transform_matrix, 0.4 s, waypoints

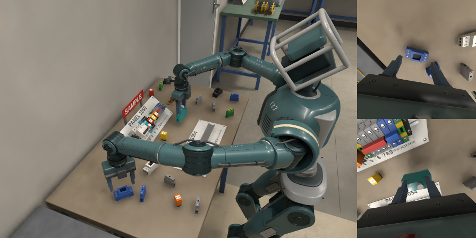R 546 -116 99, 0 -1 -100, -14 -99 1, 44. L 587 394 75, -1 1 -100, -68 -73 0, 72. Base. Camera 137 962 915, 29 -74 -61, -93 -37 1
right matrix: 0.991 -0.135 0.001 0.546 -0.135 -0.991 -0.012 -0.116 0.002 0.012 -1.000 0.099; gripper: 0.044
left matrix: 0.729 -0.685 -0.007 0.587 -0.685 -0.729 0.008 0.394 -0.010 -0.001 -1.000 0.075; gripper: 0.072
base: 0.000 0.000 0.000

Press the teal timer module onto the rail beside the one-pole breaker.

right matrix: 0.672 -0.741 0.000 0.472 -0.741 -0.672 -0.013 -0.033 0.009 0.009 -1.000 0.118; gripper: 0.033
left matrix: 0.729 -0.685 -0.006 0.586 -0.685 -0.729 0.008 0.394 -0.010 -0.002 -1.000 0.075
